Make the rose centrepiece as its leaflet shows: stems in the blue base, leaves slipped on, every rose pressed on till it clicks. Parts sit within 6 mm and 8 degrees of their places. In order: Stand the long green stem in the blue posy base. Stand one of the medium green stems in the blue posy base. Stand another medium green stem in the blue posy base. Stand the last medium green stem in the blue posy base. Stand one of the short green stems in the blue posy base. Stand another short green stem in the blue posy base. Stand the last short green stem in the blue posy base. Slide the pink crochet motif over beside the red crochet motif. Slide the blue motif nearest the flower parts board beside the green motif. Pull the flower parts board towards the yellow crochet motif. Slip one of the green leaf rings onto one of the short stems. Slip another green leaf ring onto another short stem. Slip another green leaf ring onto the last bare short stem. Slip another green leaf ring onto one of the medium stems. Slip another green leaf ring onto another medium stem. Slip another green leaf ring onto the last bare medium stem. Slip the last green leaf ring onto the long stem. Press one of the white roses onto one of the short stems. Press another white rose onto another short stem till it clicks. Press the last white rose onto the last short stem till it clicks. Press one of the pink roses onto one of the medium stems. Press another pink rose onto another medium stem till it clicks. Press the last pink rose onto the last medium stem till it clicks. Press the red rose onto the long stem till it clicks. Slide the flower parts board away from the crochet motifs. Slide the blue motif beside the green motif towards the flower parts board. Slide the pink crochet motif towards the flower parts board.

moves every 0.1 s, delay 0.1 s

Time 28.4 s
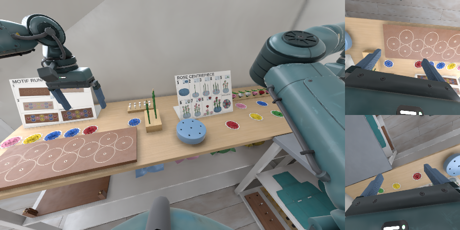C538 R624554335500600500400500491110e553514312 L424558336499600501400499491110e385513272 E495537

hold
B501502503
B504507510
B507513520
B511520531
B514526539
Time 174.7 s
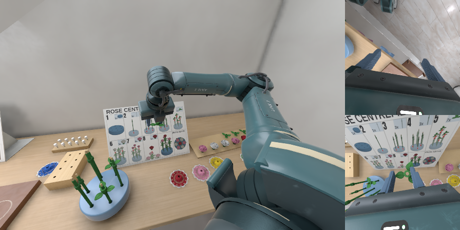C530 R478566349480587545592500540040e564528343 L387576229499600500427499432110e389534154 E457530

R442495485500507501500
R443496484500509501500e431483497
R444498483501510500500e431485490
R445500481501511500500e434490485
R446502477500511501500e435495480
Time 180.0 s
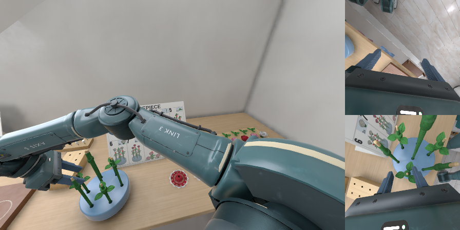C530 R420597312537587532566500425053e472535309 L387576229499600500427500432110e389534154 E457530

R505474519500490500500
R511477535500482500500
R518483548500476500500
R523488554500475500500
R526491553500475500500
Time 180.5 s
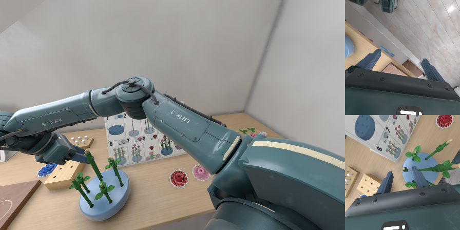C530 R426585329525587542586500448053e486523324 L387576229499600500427500432110e389534154 E457530

R530494550501477500500
R535498546501480500500
R543502539500485499500
R549506530500490499500
R553511519500496500500e555499517
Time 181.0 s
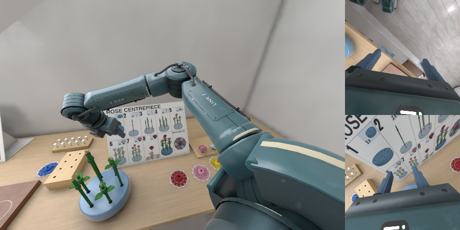C530 R445584353509587549599500483053e515520341 L387576229499600500427500432110e389534154 E457530

R556514509500501500500
R557516502500504500500
R558517498500505500500
R559516498
R558514499500501499500
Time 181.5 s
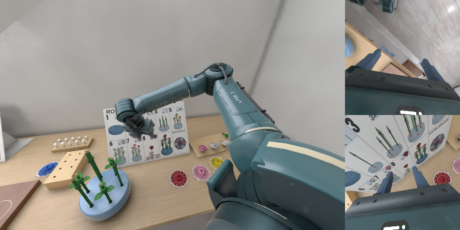C530 R475592356509587549598501481053e544523346 L387576229499600500427500432110e389534154 E457530

R558512503500497499500
R558511506499493499500
R557509510499491499500
R556508512500489500500
R556508515501489500500
